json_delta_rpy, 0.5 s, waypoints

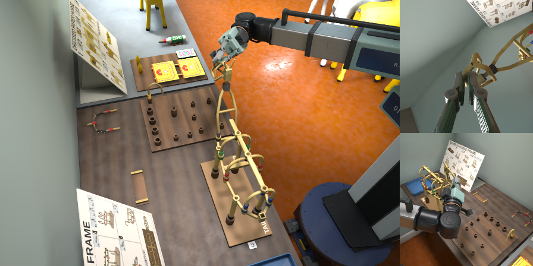R 623 -314 354, 66 74 7, -51 52 -69, 5. Base. Camera 884 317 884, -20 -59 -79, -96 29 3

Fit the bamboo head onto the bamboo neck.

{"arm": {"position": {"x": 0.1, "y": 1.1, "z": -16.3}, "grip": 0.00}}
